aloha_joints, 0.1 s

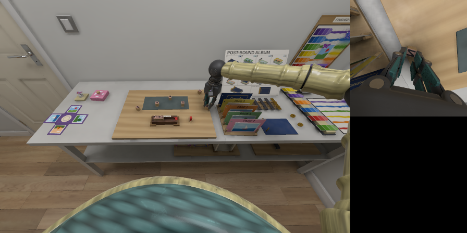R joints 101 29 73 97 -82 -78 -91, 764 -33 54, 0 -1 -100, 40 91 -1, 21. Torso joints 555. Camera 127 19 602, 65 17 -74, 25 -97 0
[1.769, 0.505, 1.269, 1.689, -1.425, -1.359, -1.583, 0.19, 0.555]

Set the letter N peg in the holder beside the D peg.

[1.768, 0.503, 1.269, 1.688, -1.425, -1.358, -1.583, 0.00, 0.555]
